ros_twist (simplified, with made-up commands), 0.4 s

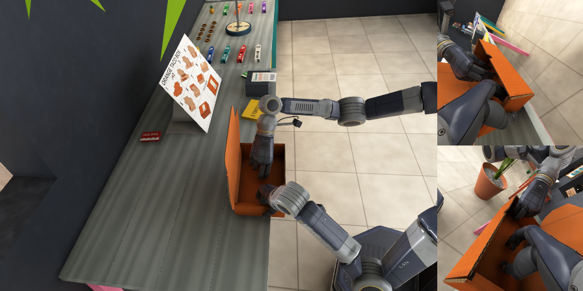R 594 62 44, 20 5 -98, -31 95 -1, 31, tips 15 24 124, 24 70 125, 6 70 125, -10 40 66, -22 39 60. L 531 208 27, 35 22 -91, -31 95 11, 5, tips 13 -35 124, 22 -55 124, 6 -54 122, -10 -43 53, -22 -41 51. Base. Camera 355 710 874, 37 -60 -70, -90 -42 -12

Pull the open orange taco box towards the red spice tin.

right_twist: {linear: {x: 0.002, y: -0.001, z: 0.000}, angular: {x: 0.00, y: 0.00, z: 0.00}}
right_gripper: {position: 0.031}
right_thumb: {thumb_x: 0.000, thumb_y: 0.000, thumb_z: 0.000}
right_index: {index_x: 0.000, index_y: 0.000, index_z: 0.000}
right_middle: {middle_x: 0.000, middle_y: 0.000, middle_z: 0.000}
right_ring: {ring_x: 0.000, ring_y: 0.000, ring_z: 0.000}
right_little: {little_x: 0.000, little_y: 0.000, little_z: 0.000}
left_twist: {linear: {x: 0.005, y: 0.003, z: 0.033}, angular: {x: 0.02, y: -0.05, z: 0.01}}
left_gripper: {position: 0.000}
left_thumb: {thumb_x: 0.000, thumb_y: 0.000, thumb_z: 0.000}
left_index: {index_x: 0.000, index_y: 0.000, index_z: 0.000}
left_middle: {middle_x: 0.000, middle_y: 0.000, middle_z: 0.000}
left_ring: {ring_x: 0.000, ring_y: 0.000, ring_z: 0.000}
left_little: {little_x: 0.000, little_y: 0.000, little_z: 0.000}
cmd_vel: {linear: {x: 0.000, y: 0.000}, angular: {z: -0.002}}
